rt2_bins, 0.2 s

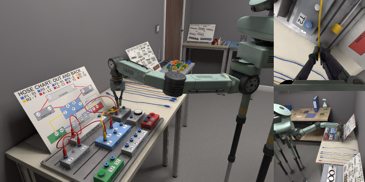R 855 -150 50, 0 0 -100, 99 12 0, 3. Base. Camera 743 890 579, 0 -92 -40, -100 1 -3

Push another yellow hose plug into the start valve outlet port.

0 129 122 133 128 128 87 255 128 128 128
